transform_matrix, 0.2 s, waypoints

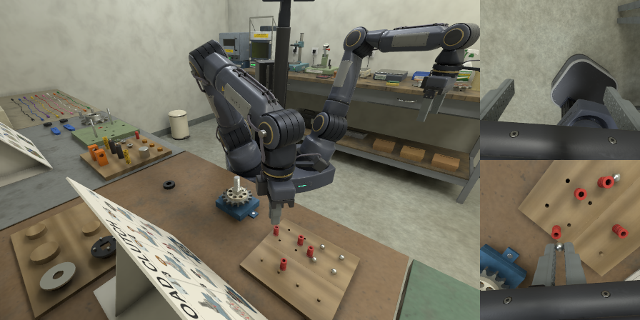R 506 -166 79, 1 0 -100, 100 -5 1, 10. L 272 420 221, 0 0 -100, 48 -88 0, 110. Base. Camera 893 -303 464, -86 13 -49, 15 99 -1
right matrix: 0.050 0.999 0.005 0.506 0.999 -0.050 0.003 -0.166 0.004 0.005 -1.000 0.079; gripper: 0.010
left matrix: 0.877 0.481 0.002 0.272 0.481 -0.877 0.002 0.420 0.003 -0.001 -1.000 0.221; gripper: 0.110
base: 0.000 0.000 0.000

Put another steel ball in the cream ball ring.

right matrix: 0.046 0.999 0.000 0.469 0.999 -0.046 0.005 -0.192 0.005 0.000 -1.000 0.098; gripper: 0.007
left matrix: 0.877 0.481 0.003 0.272 0.481 -0.877 0.004 0.420 0.005 -0.002 -1.000 0.221
